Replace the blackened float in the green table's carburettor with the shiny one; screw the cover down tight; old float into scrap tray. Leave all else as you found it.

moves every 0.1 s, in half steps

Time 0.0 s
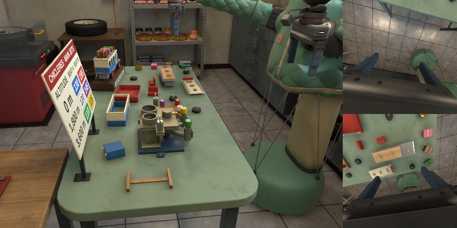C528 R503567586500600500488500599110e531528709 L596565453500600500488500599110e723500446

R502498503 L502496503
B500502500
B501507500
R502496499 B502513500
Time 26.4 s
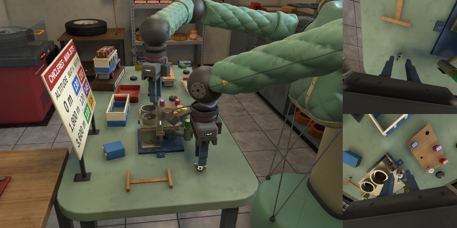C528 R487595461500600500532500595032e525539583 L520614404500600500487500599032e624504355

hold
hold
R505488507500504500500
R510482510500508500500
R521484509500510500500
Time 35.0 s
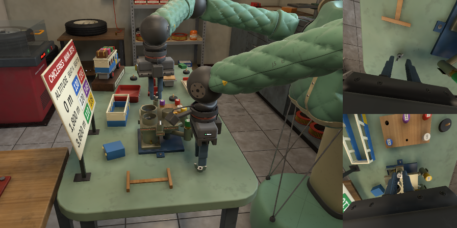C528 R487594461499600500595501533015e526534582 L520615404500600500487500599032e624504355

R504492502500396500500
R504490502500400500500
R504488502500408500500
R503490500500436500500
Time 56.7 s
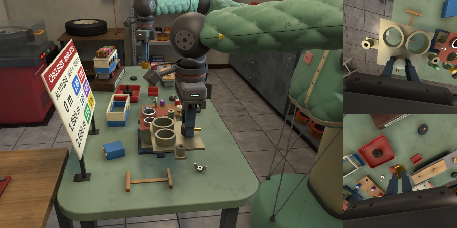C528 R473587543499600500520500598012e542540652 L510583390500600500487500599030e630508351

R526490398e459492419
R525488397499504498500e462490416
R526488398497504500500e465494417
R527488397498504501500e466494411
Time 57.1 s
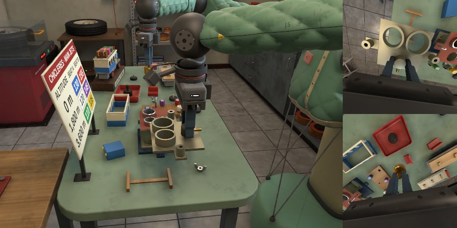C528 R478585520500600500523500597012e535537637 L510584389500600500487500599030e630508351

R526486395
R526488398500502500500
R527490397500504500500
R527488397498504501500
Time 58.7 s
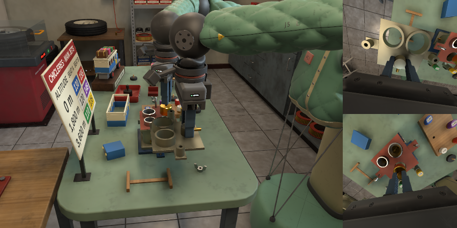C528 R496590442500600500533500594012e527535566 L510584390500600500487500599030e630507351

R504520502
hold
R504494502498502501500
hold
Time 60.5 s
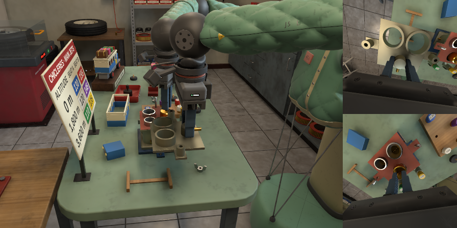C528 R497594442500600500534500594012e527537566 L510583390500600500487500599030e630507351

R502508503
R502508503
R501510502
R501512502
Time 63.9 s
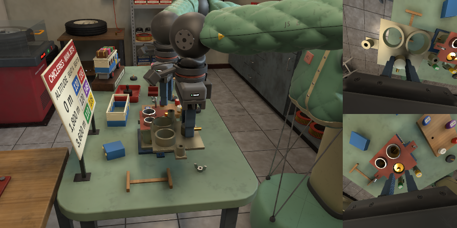C528 R496588445500600500533500594028e527535568 L510583390500600500487500599030e630507351

R487468578 L492494545
R482492599 L484494570
R481504604 L481494590
R483510603 L479494601
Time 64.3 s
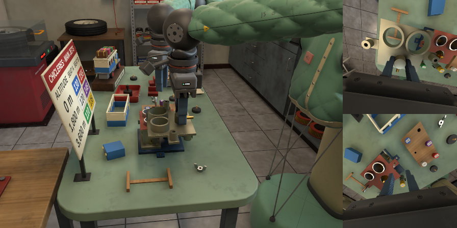C528 R492587465500600499534501594032e526534586 L506583406500600499487501599030e622502357

R485510599e500512576 L480494600
R484508602 L479496601
R484506602 L477494602e425488553
R483510603 L479494601
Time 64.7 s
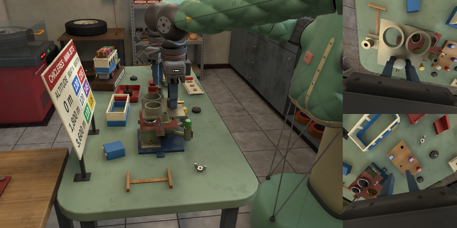C528 R488590487500600499533501594032e527536606 L500583428500600499487501599030e610496367

R481510602 L482498592
R484510605 L486506574
R485516599e515520573 L490516549
R488538583e512528558 L496522522
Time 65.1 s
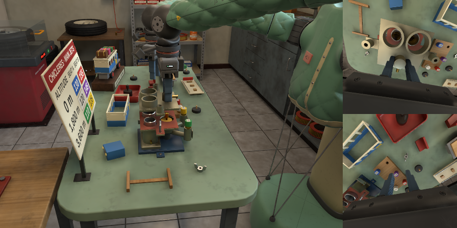C528 R484594508500600499534501594032e530539624 L497586442500600500487500599030e601494376

R490562566e507540544 L500522507
R495578538e498546518 L503512500
R499580516
R501562504
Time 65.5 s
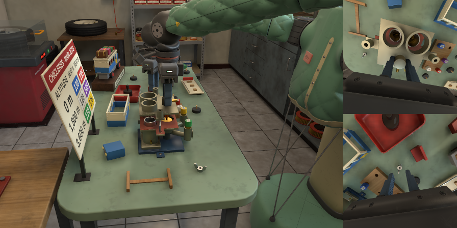C528 R482610515500600500533500594032e531546632 L497589442500600500487500599030e599495376

R501538502
R501516502 L502494503
hold
hold
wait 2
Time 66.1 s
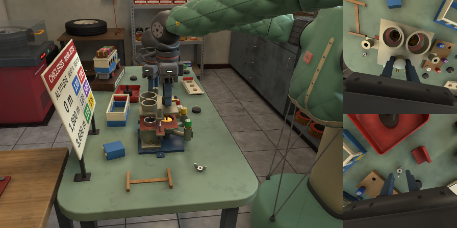C528 R482614515500600500534500594032e531549632 L497589442500600500487500599030e599495376

hold
R503498500
hold
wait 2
L501498502498500501500
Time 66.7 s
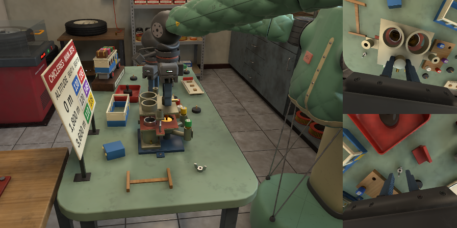C528 R482614515500600500534500594032e531549632 L497589442500600500487500599030e599495376

L501502502
L502506503
L501506502
L503506500
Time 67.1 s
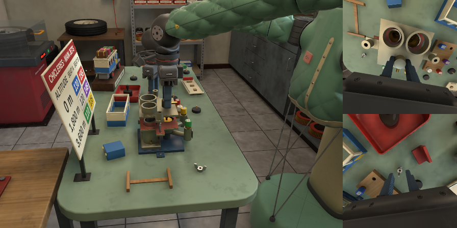C528 R482614515500600500534500594032e531549632 L497591442500600499487501599030e598495376

L503504500
L502504503
L502504503
L501506502
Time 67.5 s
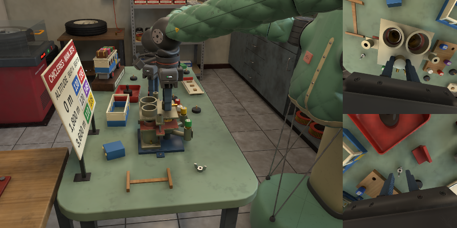C528 R482614515500600500534500594032e531549632 L497594442500600499487501599030e598496376

L501506502
L501506502
L504506502
L504506502
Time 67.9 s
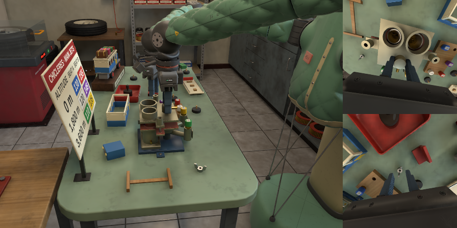C528 R482614515500600500534500594032e531549632 L497596442500600499487501599030e597497376

L501506502
L501506502
L501504502
L501504502
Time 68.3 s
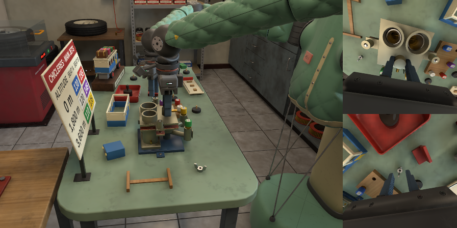C528 R482614515500600500534500594032e531549632 L497598442500600499487501599030e597497376

L501504502
L504506502
L502506503
L501502502
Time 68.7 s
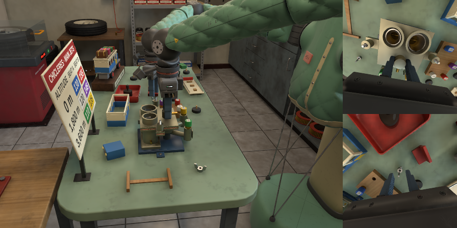C528 R482614515500600500534500594032e531549632 L497601442500600500487500599030e596498376

hold
hold
R501500502
R501514502
R501528502
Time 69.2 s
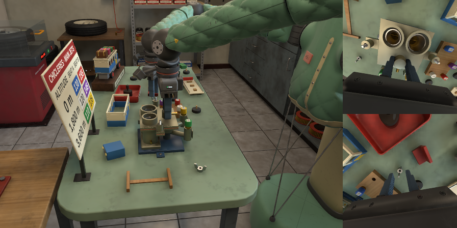C528 R482616515500600500534500594032e531550632 L497601442500600500487500599030e596498376

R502536503
R502530503
R501516502500500500500
R501504502
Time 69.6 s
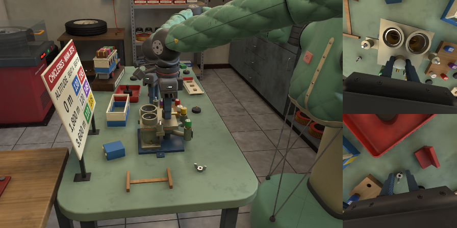C528 R482622515500600500534500594032e530553631 L497601442500600500487500599030e596498376

hold
R501496502500500500468
hold
hold
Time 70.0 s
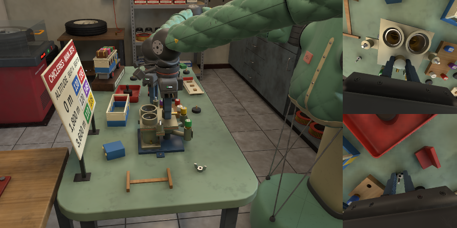C528 R482622515500600500534500594015e530553631 L497601442500600500487500599030e596498376

hold
hold
hold
R502478503 L501498502498500501514
R502456503
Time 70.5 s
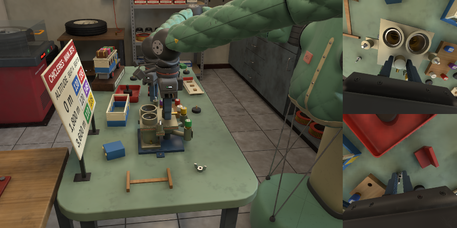C528 R482620515500600500534500594015e530553631 L497601442499600500487500599044e596498376

R501428502
R502410499e501464492 L504492502
R503398493e500456483 L504476502
R504400482e496460471 L503454500
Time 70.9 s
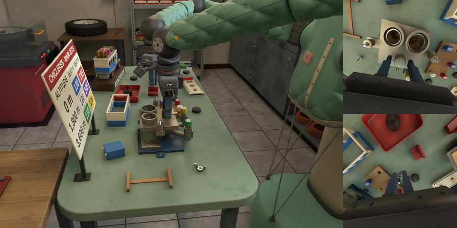C528 R482601513500600500534500594015e531544631 L497598442499600499487501599044e597498376

R508420453e488472449 L505434497
R510442424e481482425 L511428485499500498488
R508462408e477488406 L529450455
R510474400e478494400 L547482428
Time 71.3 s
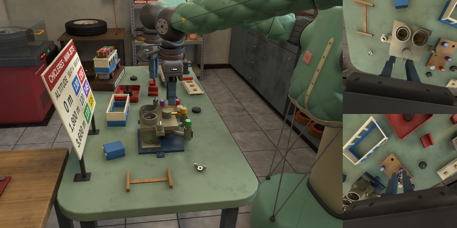C528 R484590499500600500533500594015e529537617 L500586437500600499487501599032e604494373

R511480399e482498402 L556506413
R513480397e485496396 L559516411
R511480399 L559520411500500500500e559548438
R510482404 L556522416
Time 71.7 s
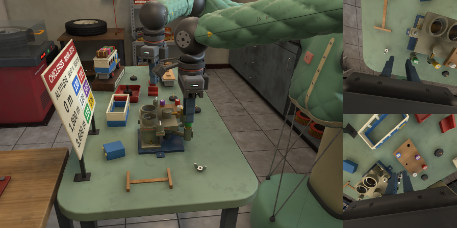C528 R486586474500600501534499594015e526534597 L513590415499600499487500599032e620501359

R511492411 L550542422
R508506425 L540562439
R503522456 L524580465
R502528486 L511586487
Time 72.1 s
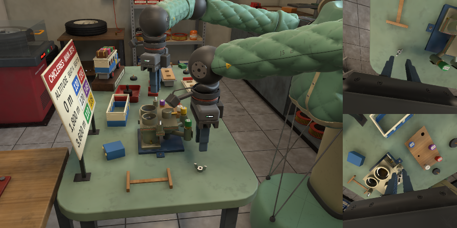C528 R487589461500600501534499594015e526535582 L520606404499600499487501599032e629510350

R501518502 L503570500
L502544503500502500500
L504518502
hold
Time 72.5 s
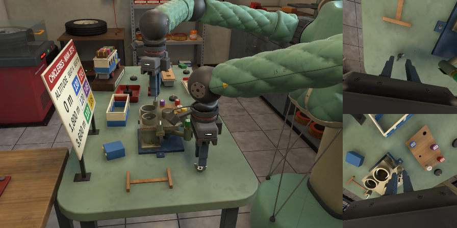C528 R487591461500600500533500594015e525537582 L521615404500600499488501599032e626513350

hold
hold
R501498504
hold
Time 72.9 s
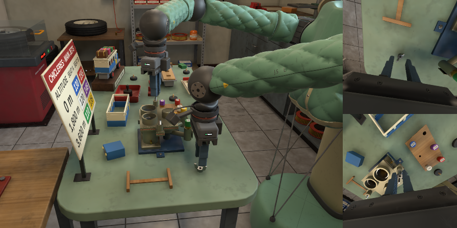C528 R487591461500600500534500594015e525537582 L520615404500600499488501599032e626513350

R502498503 L501496504
R502498506
R502496506
R502496503
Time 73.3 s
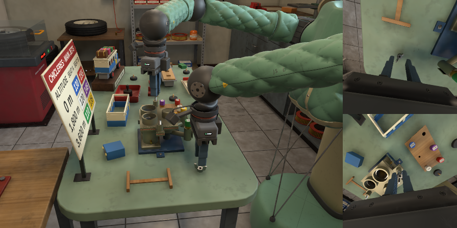C528 R487591461500600500534500594015e525537583 L520615404500600499488501599032e626513350

hold
L501496502
R501498502
R502502499
R502506499498510501500
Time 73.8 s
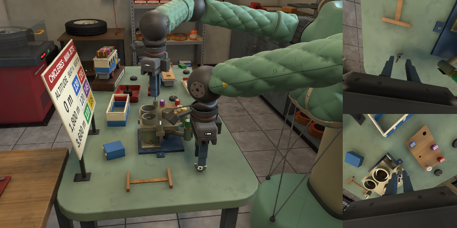C528 R487592461500600500534500594015e525537582 L520615404500600499488501599032e626513350

R503504500498532501500
R502500503500550500500
R501500502500556500500
R501500502500554500500
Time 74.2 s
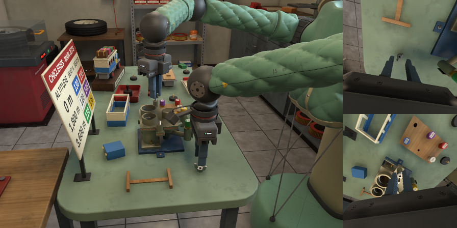C528 R487593461500600500565500576015e525537582 L520615404500600499488501599032e626513350

R502500503500554500500e501496484
R502500503500556500500
R504498502500556500500
R504500502500556500500
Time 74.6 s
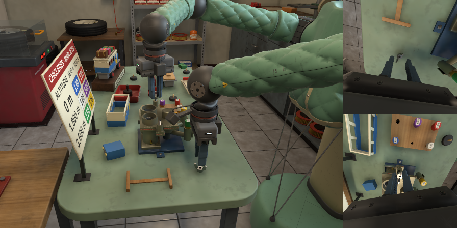C528 R487593461500600500590500543015e526534582 L520615404500600499488501599032e626513350

R501500502500556500500
R502500503500556500500
R502500503498554501500
R502500503498556501500
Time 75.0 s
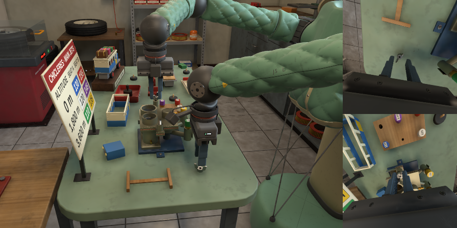C528 R487594461500600500600500503015e526533582 L520615404500600499488501599032e626513350

R502500503500562500500
R504500502502570499500
R503500500500580500500e502492479
R503500500500592500500 Le486512500
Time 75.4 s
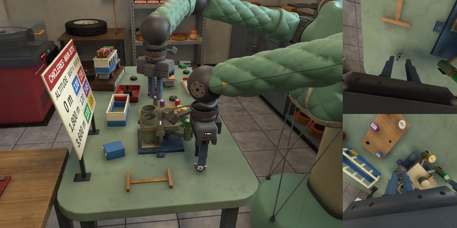C528 R488594461500600500586500450015e527530582 L520614404500600499488501599032e626513350

R502500503500598500500
R502500503500584500500
R502500503500544500500
R501500502500512500500
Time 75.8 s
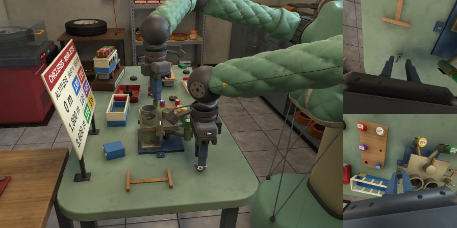C528 R488594461500600500554500416015e528526581 L520614404500600499488501599032e626514350

hold
hold
R501498502500500500517
R501496502
R503490498
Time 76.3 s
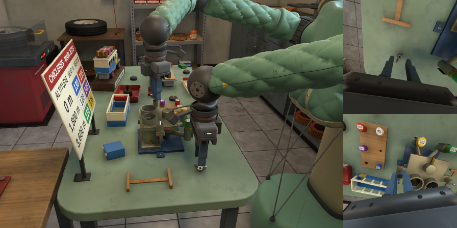C528 R488595461500600500553500415025e528526581 L520615404500600499488501599032e626514350

R510482493500498500500
R522482499500494500500
R531490505500488500500
R531496505500486500500
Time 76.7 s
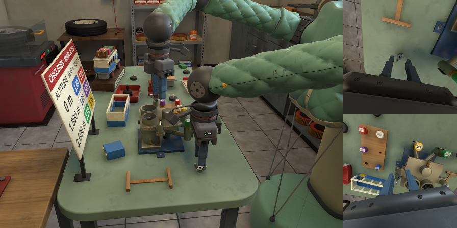C528 R491592460500600501557501418032e528525581 L520615404500600499488500599032e626514350

R527498496500488500500
R518498487500488500500
R512498479500488500500
R501498474500488500500
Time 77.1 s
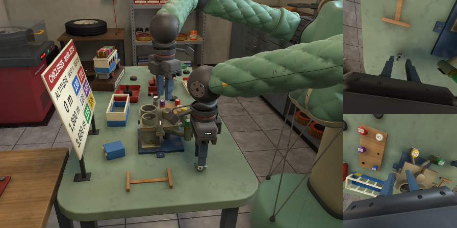C528 R495592458500600501564501423032e528525579 L520614404500600499488501599032e626514350

R493496476500488500500
R482496481498488501500
R477498485497486500500
R474498499500486500500
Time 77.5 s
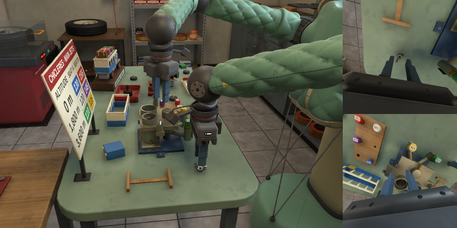C528 R491592453500600501571500430032e528527574 L520615404500600499488501599032e626514350

R477498509500488500500
R484496519498488501500
R490496527498488501500
R500496534498488501500e496504512
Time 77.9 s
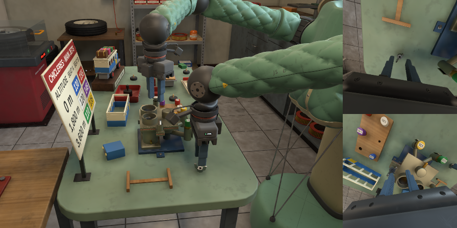C528 R488593455500600500577500436031e528528576 L520615404500600499488501599032e626514350

R510498535501488502500e498504518
R520496532501488502500e497506517
R529498526500486500500e496508512
R530496515500486500500
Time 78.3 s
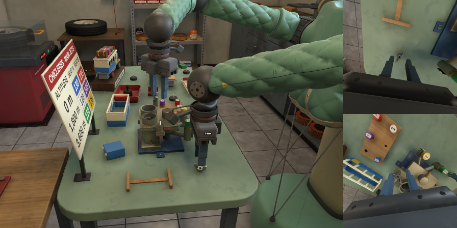C528 R491593462500600500583501444032e528527583 L520614404500600499488501599032e626514350

R528496505500488500500
R524496493500488500500
R520498483500488500500
R514498475500488497500
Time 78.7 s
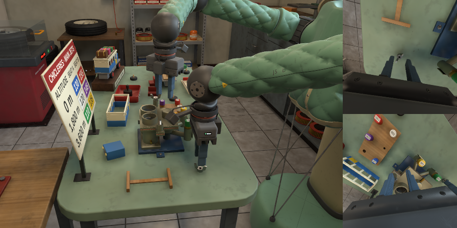C528 R495593461499600500588501452032e528526583 L520615404500600499488501599032e626514350

R503496473499488498500
R490496475500488500500
R484498477500488500500
R479498488500488500500
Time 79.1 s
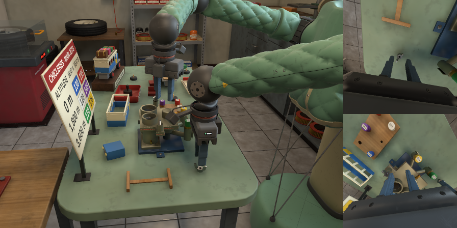C528 R494593455500600501592500460032e528528577 L520614404500600499488501599032e626514350

R477498499498488501500
R479496512498488501500
R483496522498488501500
R489496530498486501500
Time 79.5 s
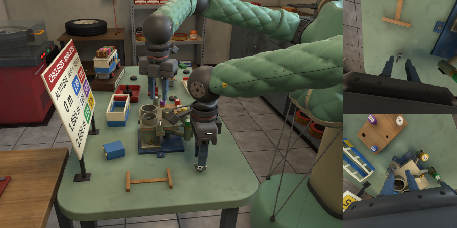C528 R490593456500600500595500469032e527530577 L520614404500600499488501599032e626514350

R498498536500488500500
R508498539501488502500
R517496534501488502500
R523494525500488500500
